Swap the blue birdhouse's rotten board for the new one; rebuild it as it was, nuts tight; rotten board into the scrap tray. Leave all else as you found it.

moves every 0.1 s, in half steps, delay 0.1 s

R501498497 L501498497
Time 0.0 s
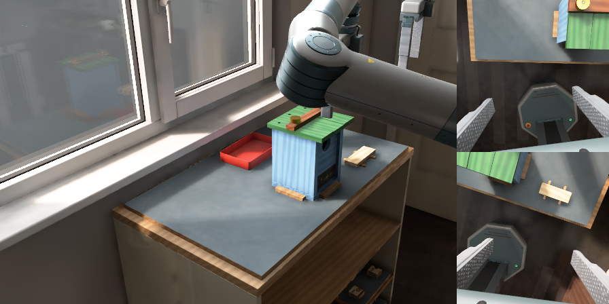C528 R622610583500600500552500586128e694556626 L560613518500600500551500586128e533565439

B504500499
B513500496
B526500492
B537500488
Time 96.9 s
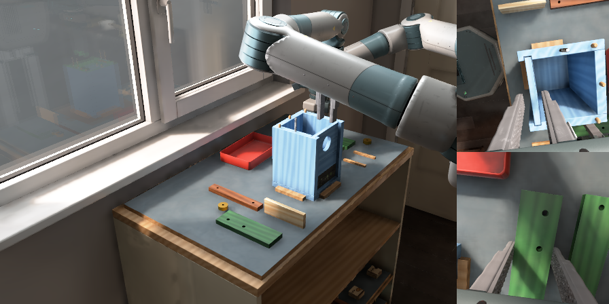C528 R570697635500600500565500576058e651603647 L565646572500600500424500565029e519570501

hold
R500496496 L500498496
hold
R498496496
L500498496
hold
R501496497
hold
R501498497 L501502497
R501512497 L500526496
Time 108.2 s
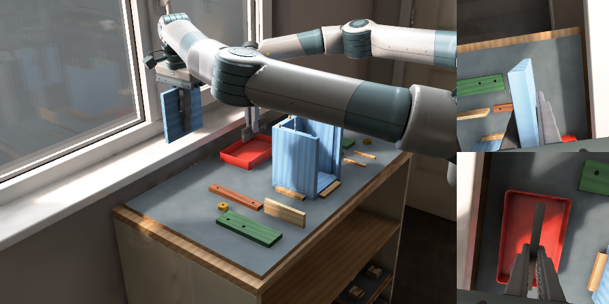C528 R514683634501600500579499438010e597601617 L466639552500600500424500565011e505578475

hold
hold
hold
hold
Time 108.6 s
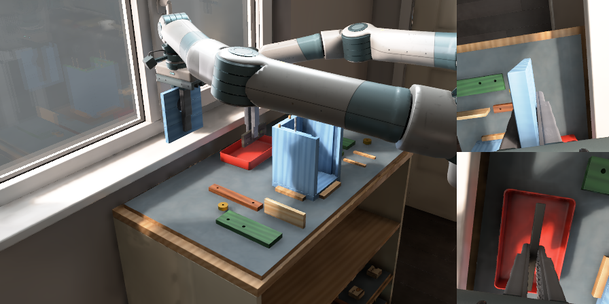C528 R514685634500600500579500438010e597602617 L466639552500600500424500565011e505578475

hold
hold
R505498496
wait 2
R505496497
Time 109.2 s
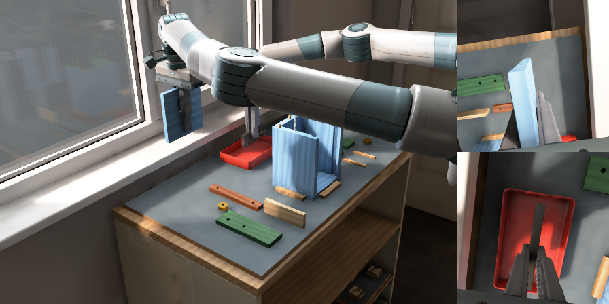C528 R514685633500600500579500438010e597602617 L466639552500600500424500565011e505578475

hold
hold
hold
R504516500
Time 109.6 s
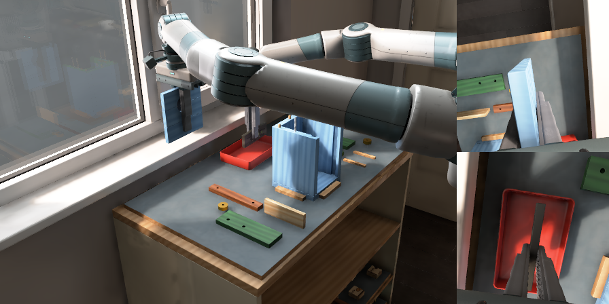C528 R514685633500600500579500438010e598602617 L466639552500600500424500565011e505578475

R503536501
R503554501
R503556501
R503546501501502502500
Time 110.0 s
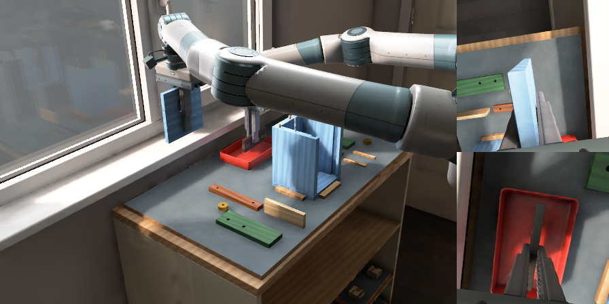C528 R514692634500600500579500438010e596607616 L466639552500600500424500565011e505578475

R504530500
R504514498
R504506498500500500516
hold
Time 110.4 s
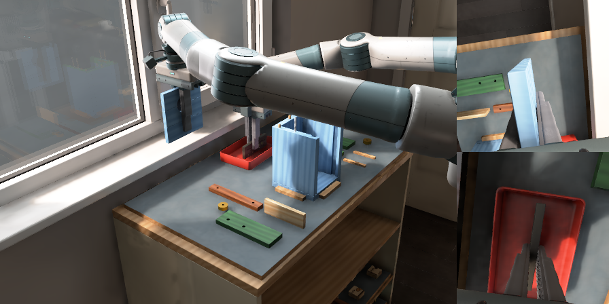C528 R514696634500600500578500438012e596609615 L466639552500600500424500565011e505578475

hold
hold
R504492498
R505472497
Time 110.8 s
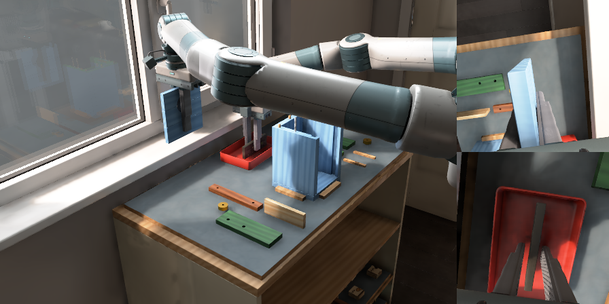C528 R514697634500600500578500438026e596609615 L466639552500600500424500565011e505578475

R505444497500498500500
R504412494500490500500
R505386487500480500500
R509364472500470500500
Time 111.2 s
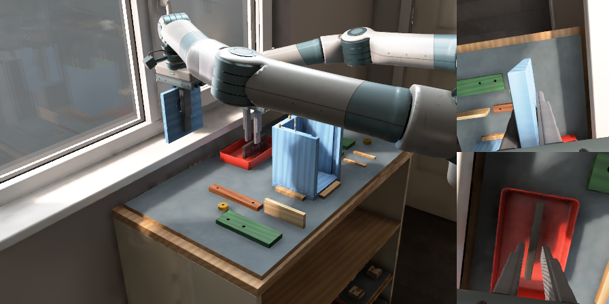C528 R514686633500600500581500441026e598603617 L466639552500600500424500565011e505578475

R514354454500462500503e514410516
R518356430500458500500
R521364408500458500500
R526382386499458498500
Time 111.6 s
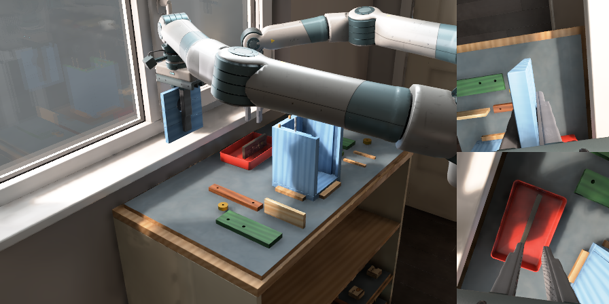C528 R516663624499600501592501461029e602587621 L466639552500600500424500565011e505578475

R529396374499458498500
R530408362499456498500
R531414355499456498500
R532420352499456498500
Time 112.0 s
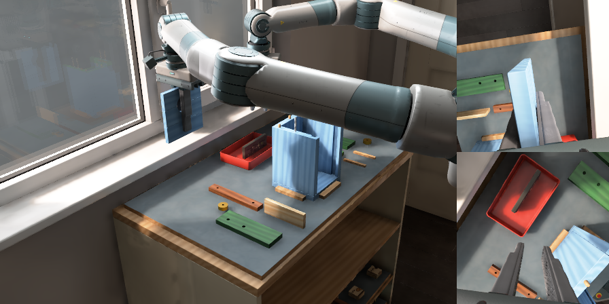C528 R520647603500600501599501484029e604577621 L466639552500600500424500565011e505578475

R531424350497456499500
R532430348497458499500
R533438345497458499500
R533454341499456498500e465464450
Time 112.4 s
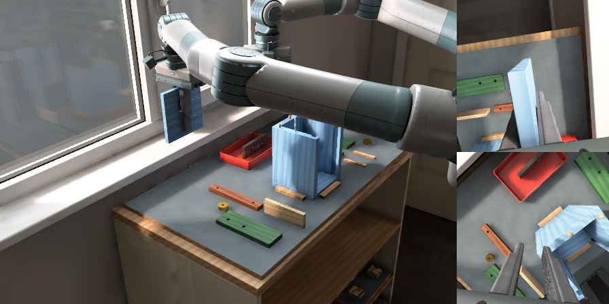C528 R525636579499600501600501508029e602569617 L466639552500600500424500565011e505578475

R534470338499456498500
R535496340499456498500
R533524345499456498500
R531560359497458499500
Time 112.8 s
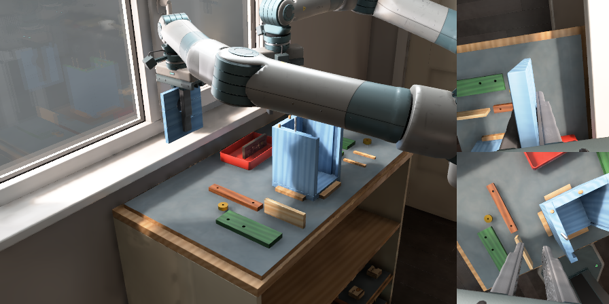C528 R530634553500600501595500532029e595565607 L466639552500600500424500565011e505578476

R526594377498458501500
R523622403498458501500
R518640425498456501500
R515652447497456499500e462598476
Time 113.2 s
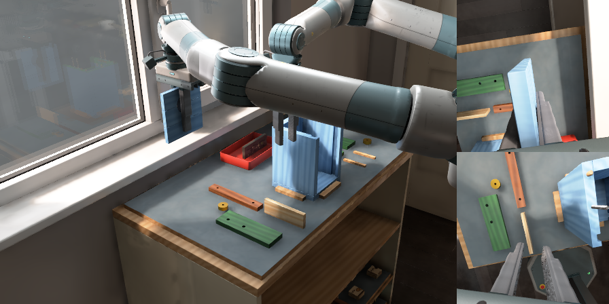C528 R533651536500600501585500553029e587575601 L466639552500600500424500565011e505578476

R512656464500456500500e472596482
R509648478500460500500
R507632486498466501500
R506600493498476501500
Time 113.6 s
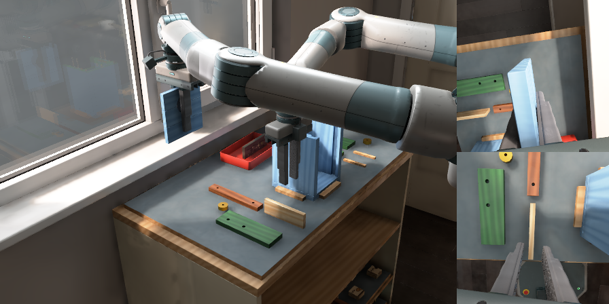C528 R534676531501600501570499571029e582590598 L466639552500600500424500565011e505578476

R505568497
R504536500
R503516501
hold
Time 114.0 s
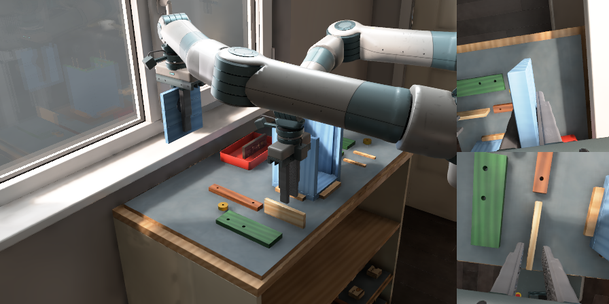C528 R534685531500600500566500575029e582596597 L466639552500600500424500565011e505578475

hold
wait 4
R501498502
hold
hold
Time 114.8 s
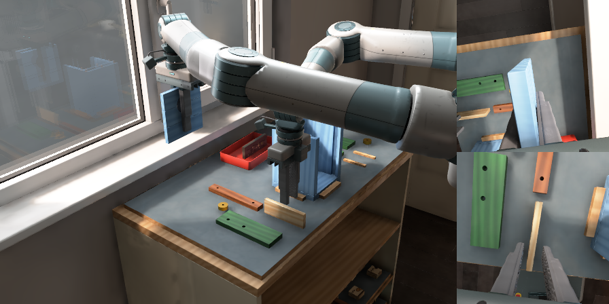C528 R534685531500600500566500575029e582596598 L466639552500600500424500565011e505578475

R503498501
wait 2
R503516501500498500500
R503534501
R503554501
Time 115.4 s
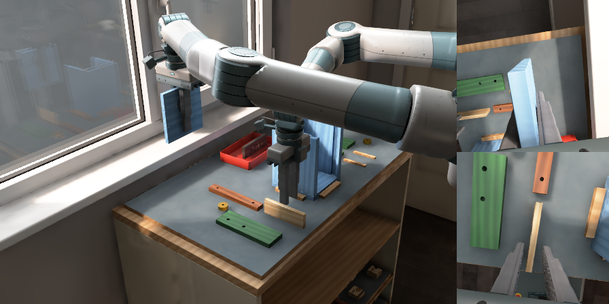C528 R534687531500600500566500576029e582598597 L466639552500600500424500565011e505578476

R503560501
R503554501
R502540499
R502524499
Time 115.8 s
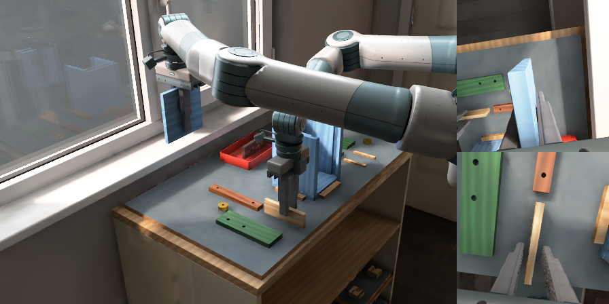C528 R534696531501600500565500576029e582604597 L466639552500600500424500565011e505578476

R503510501501500502470
R503502501
hold
hold
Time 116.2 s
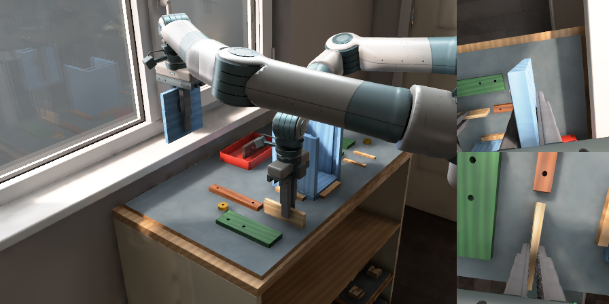C528 R534697531500600500565500576010e582604596 L466639552500600500424500565011e505578475

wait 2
R503494501
R503472501500504500500
R503442501500510500500
R502400499500522500500
R504366498500532500500
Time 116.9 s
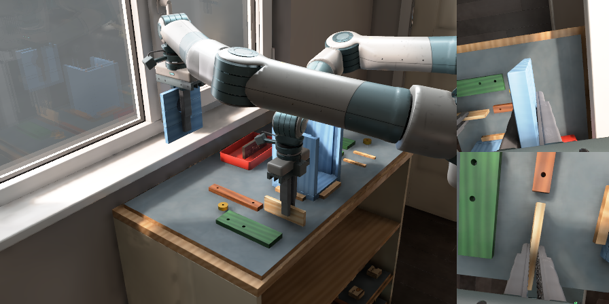C528 R534692531500600500568500574010e582600597 L466639552500600500424500565011e505578476

R504342500500540500500
R506332504500544500500e513396509
R511328510500546500500e521392512
R515328517500546500500e528390513
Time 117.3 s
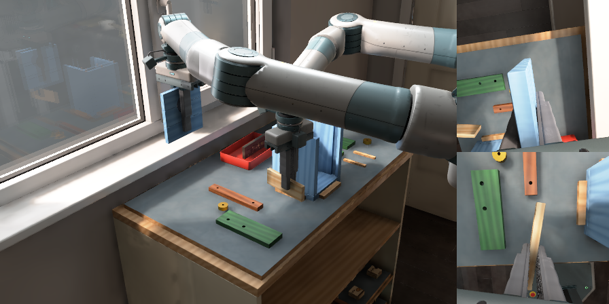C528 R534668531500600500582500557010e584584599 L466639552500600500424500565011e505578475

R523330525500546500500e537394518
R530334535499546498500e544400523
R537336545499546498500e554404530
R544342555499546498500e563406535
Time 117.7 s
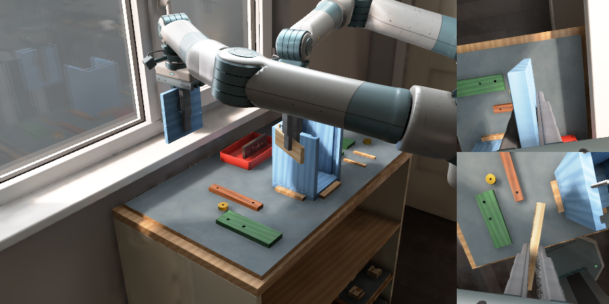C528 R537641535500600500594500534010e591566603 L466639552500600500424500565011e505578476

R550346563500546500500
R557352570500546500500
R561358577502548499500
R566364584502548499500
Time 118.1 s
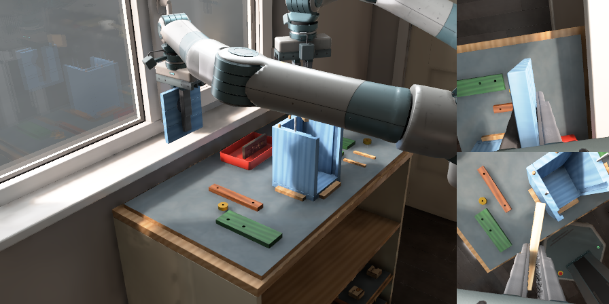C528 R544616546499600500600501508010e604552609 L466639552500600500424500565011e505578476

R573378594502548499500
R578402600500546500500e605456554
R574472596499546498500e595488561
R563546581499548498500
